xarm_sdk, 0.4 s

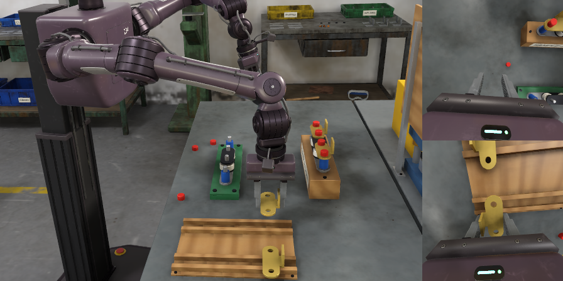R 630 -298 73, 0 0 -100, -99 -17 0, 45. L 514 259 184, 34 4 -94, 11 -99 0, 41. Base. Camera 769 -1266 684, -25 87 -41, 96 26 -4
right.set_servo_cartesian([629.6, -297.7, 73.3, -179.9, 0.0, -80.3])
right.set_gripper_position(351)
left.set_servo_cartesian([514.5, 258.9, 183.6, 179.8, -19.9, 6.6])
left.set_gripper_position(314)
base.move(0.0, 0.0, 0.0)

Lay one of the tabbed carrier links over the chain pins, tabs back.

right.set_servo_cartesian([584.6, -215.0, 95.7, -180.0, 0.1, -80.2])
right.set_gripper_position(275)
left.set_servo_cartesian([514.4, 259.2, 183.5, 179.8, -19.9, 6.6])
